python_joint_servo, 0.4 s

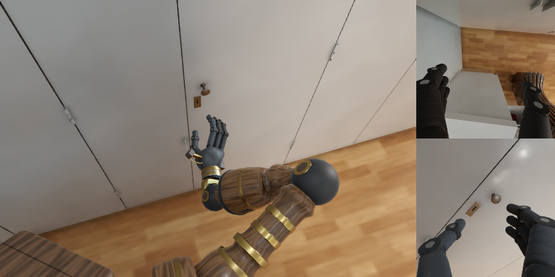R joints -46 120 132 147 79 4, 567 -409 888, 99 -17 -1, -11 -67 73, 73, tips 0 -46 145, 23 44 147, 0 45 147, -23 44 147. L joints -31 133 47 -39 91 -120, 508 688 1045, 0 0 -100, 0 -100 0, 126, tips 0 76 145, 23 -74 147, 0 -74 147, -23 -74 147. Torso joints 544. Camera 5 -246 1865, 47 -15 -87, -29 -96 0
right.servo_j([-0.799, 2.086, 2.305, 2.574, 1.387, 0.063])
right.gripper.move(0.073)
right.move_thumb(0.000, -0.046, 0.145)
right.move_index(0.023, 0.044, 0.147)
right.move_middle(0.000, 0.045, 0.147)
right.move_ring(-0.023, 0.044, 0.147)
left.servo_j([-0.545, 2.317, 0.817, -0.678, 1.590, -2.097])
left.gripper.move(0.126)
left.move_thumb(0.000, 0.076, 0.145)
left.move_index(0.023, -0.074, 0.147)
left.move_middle(0.000, -0.074, 0.147)
left.move_ring(-0.023, -0.074, 0.147)
torso.move(0.544)

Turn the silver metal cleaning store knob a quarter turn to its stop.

finish()
